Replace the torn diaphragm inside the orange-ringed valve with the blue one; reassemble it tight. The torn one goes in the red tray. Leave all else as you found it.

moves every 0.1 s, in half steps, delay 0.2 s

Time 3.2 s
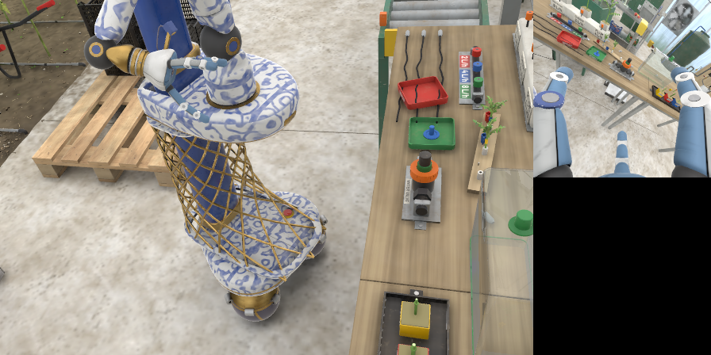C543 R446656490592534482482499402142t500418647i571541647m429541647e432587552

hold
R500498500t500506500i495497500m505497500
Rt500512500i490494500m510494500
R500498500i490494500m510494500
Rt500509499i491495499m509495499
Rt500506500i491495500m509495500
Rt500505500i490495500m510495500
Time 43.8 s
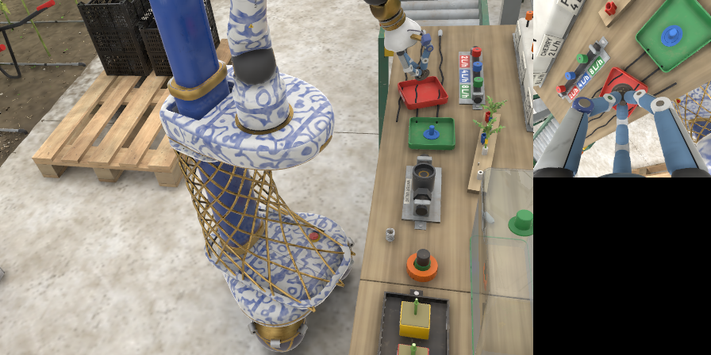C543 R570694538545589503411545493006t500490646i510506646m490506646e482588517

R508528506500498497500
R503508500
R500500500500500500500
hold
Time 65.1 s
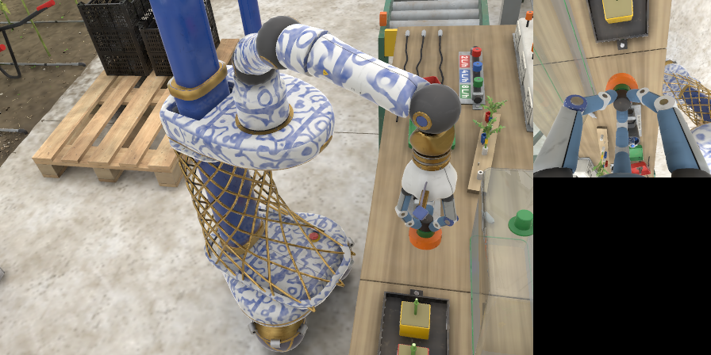C543 R545685408500600500436501577018t500483645i514508646m484509646e487618467

R520504601500484500500
R521508602501482501500
R523508601503482500500
R520506595503484500500
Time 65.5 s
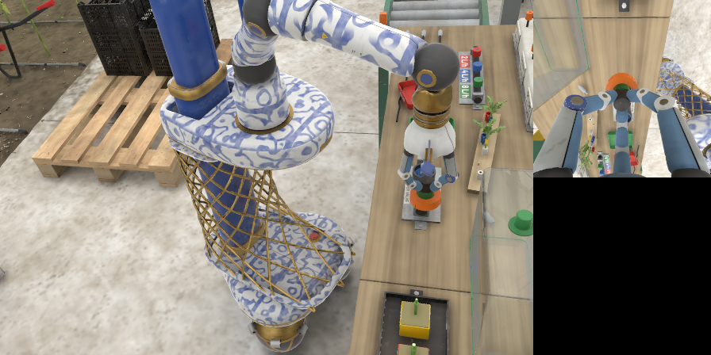C543 R550684430500600499426501568018t500483645i514508646m484509646e484606478

R517504587503486500500
R513502565500488500500
R508502540500492500500
R504502518
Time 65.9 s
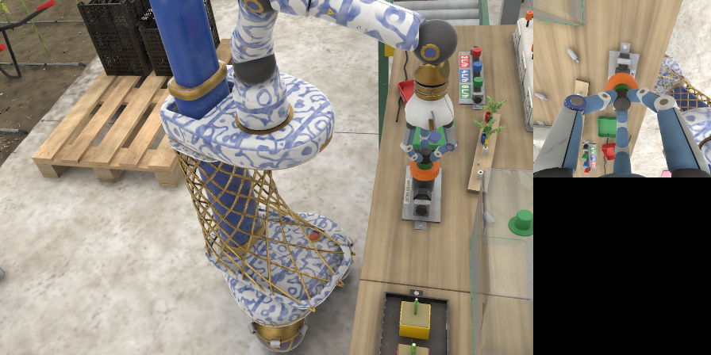C543 R554686450500600500419500558018t500483645i514508646m484509646e483601485

R501500504
hold
R500498500
R500500500
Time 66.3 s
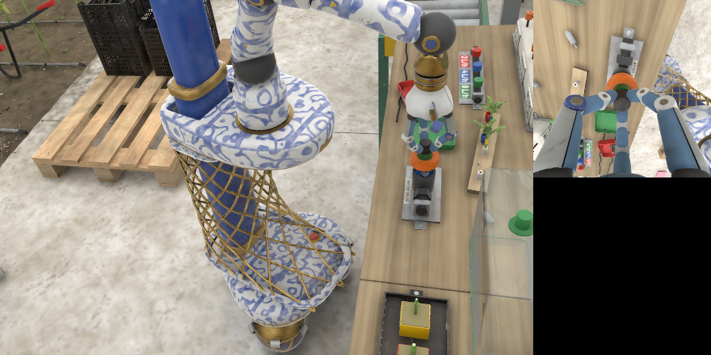C543 R555686454500600500417500556018t500483645i514508646m484509646e483600486

R501506499
R500514497i476489484m523486485
R499520499
R499520499
R500520500
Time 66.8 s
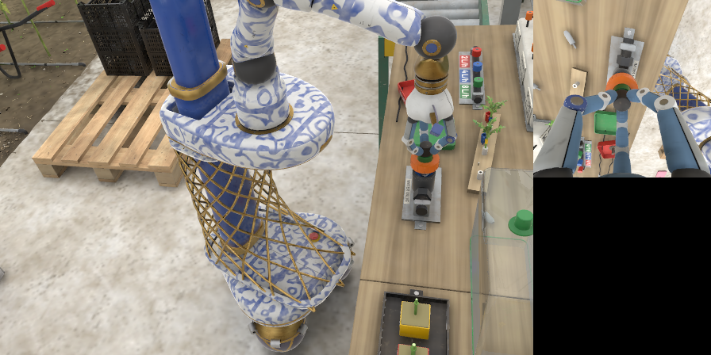C543 R555689453500600500417500556018t500483645i514508646m484509646e484601485

R500520500
R500518500
R500516500
hold
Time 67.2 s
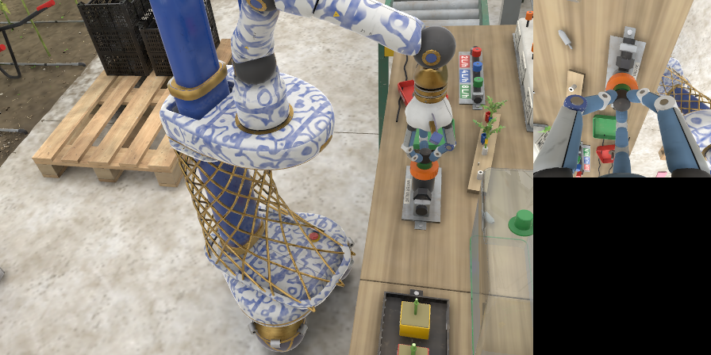C543 R555694453500600500417500556018t500483645i514508646m484509646e485602483

R500502500
hold
hold
R500502500t500513494i482491490m519490490
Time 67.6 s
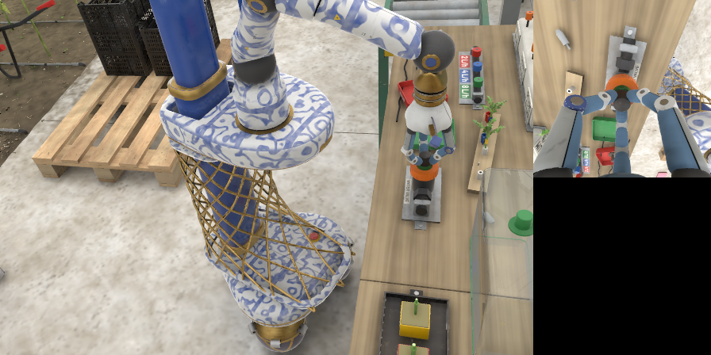C543 R555695453500600500417500556018t500483646i514508646m484509646e485602483

R500504500t500504498i493497497m507497497
R500502500t500499500i501500500m499500500
Rt500499500i501501500m499500500
Rt500498500i501501500m499501500
Rt500498500i501501500m499501500
R500500500t500494500i506504500m495503500
Rt500488501i512507500m490506500
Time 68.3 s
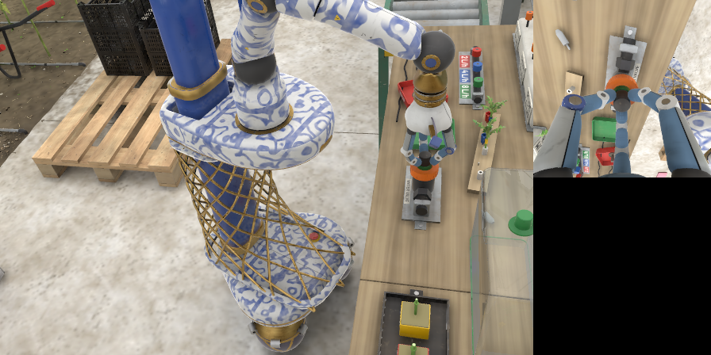C543 R555695453500600500417500556023t500480646i516509646m481510646e485603483

Rt500484501i515509500m486508500
R500500500500498500500t500482500i517509500m485509500
R500512500500484500500
R500524500500470500500t500505500i496498500m504498500e493518476
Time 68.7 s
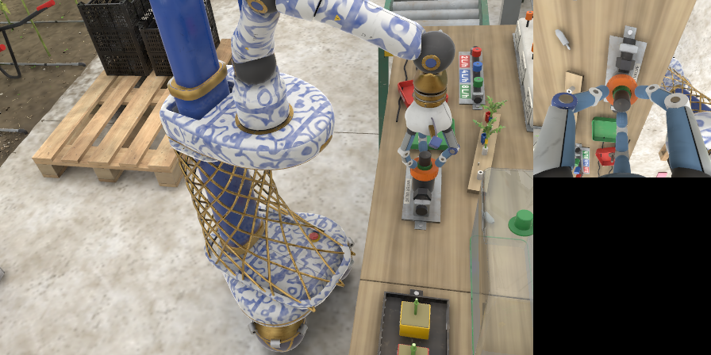C543 R555695453500600500417500556054t500464647i530518646m469517647e485603483

R499528501500466500500t500505500i496498500m504498500e488526464
R499526501500470500500e486528460
R500514500500482500500i496497500m505498500e490518473
Rt500508498i492495498m508495498
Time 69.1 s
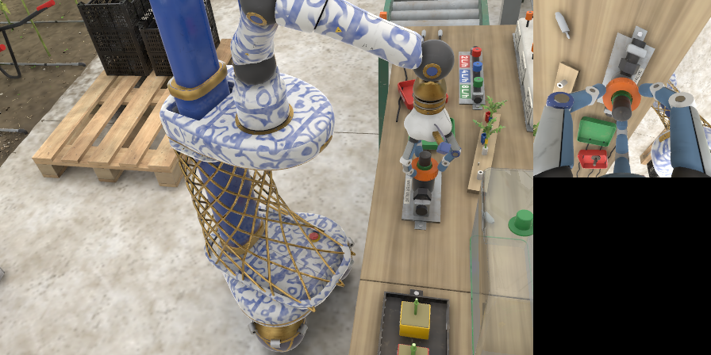C543 R555700454500600500406500535055t500464647i531518647m469518647e483608476

Rt500521493i476486490m525486490
Rt500532486i463479478m538479478
Rt500535483i460477473m541477473
Rt500533484i460478474
hold
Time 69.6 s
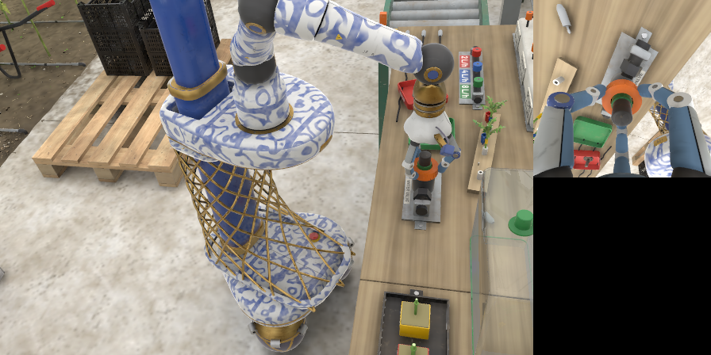C543 R555701454500600500405500532050t500468646i529516646m471516646e482608475

hold
R499502501
R499504501500508500500e496510490
R497504500500546500500e497506494
R497502500500586500500
R499502501500604500500
R500502500500610500500
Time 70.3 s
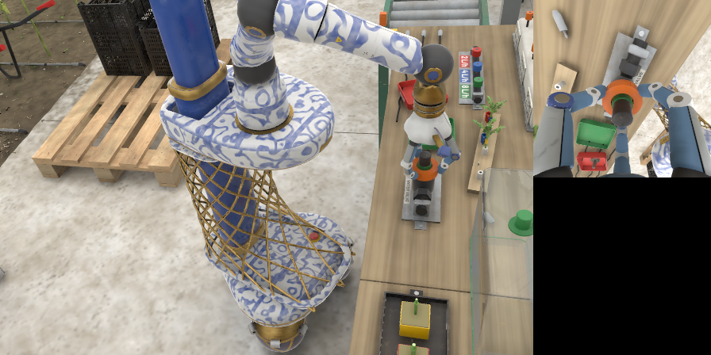C543 R555701454500600500416500554050t500467646i529516646m471516646e483608475

R499502499500610500500
R500502500500610500500
R500502500500608500500
R500502500500608500500
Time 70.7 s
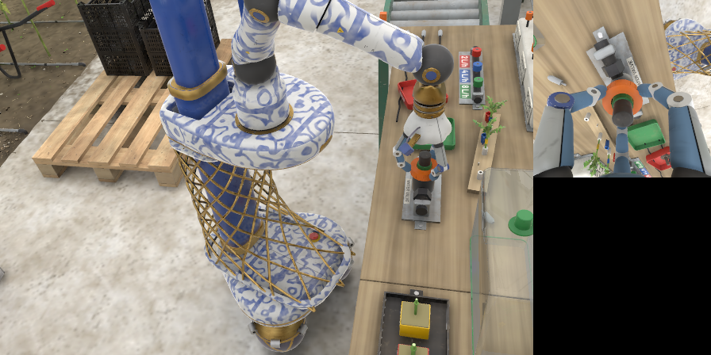C543 R555702454500600500483500599050t500468646i529516646m471517646e487604481

R500502500500610500500
R500500500500610500500
R500500500500608500500i459480474m539477475
R500502500500608500500
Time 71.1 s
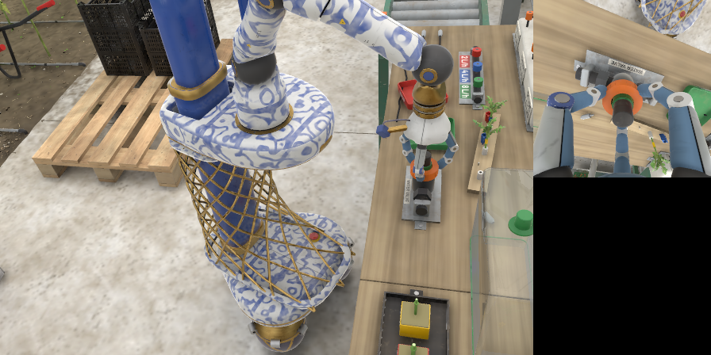C543 R555702454500600500561500579050t500468645i529516646m471517646e490602487

R501500499500608500500
R501500499500608500500
R500500497500608500500
R500500497500606500500
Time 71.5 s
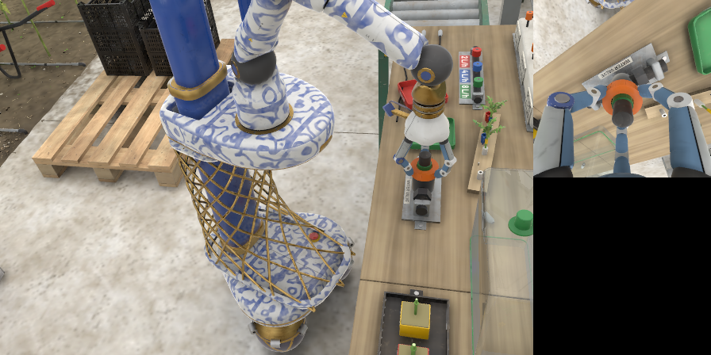C543 R555702454500600500600500508050t500468645i529517646m471516646e494600492

R500500497500606500500
R500500497500608500500
R500500497500608500500t500532485m540478474
R500500497500608500500
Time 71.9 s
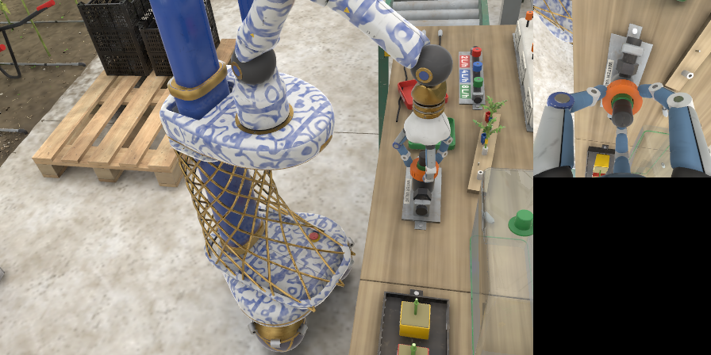C543 R555702454500600500574500432050t500468645i529517646m471516646e497599496

R500500497500608500500
R500500497500608500500
R500500497500608500500
R497500497500608500500
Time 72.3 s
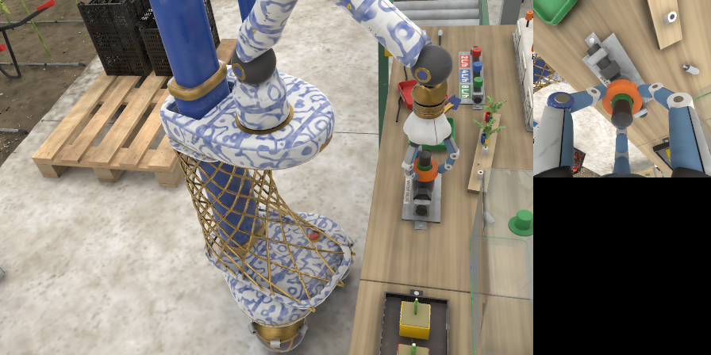C543 R555702454500600500499500400050t500468646i529517646m471516646e501599500

R497500497500606500500
R499500499500606500500
R499500499501606499500m541479474
R499500499503608500500
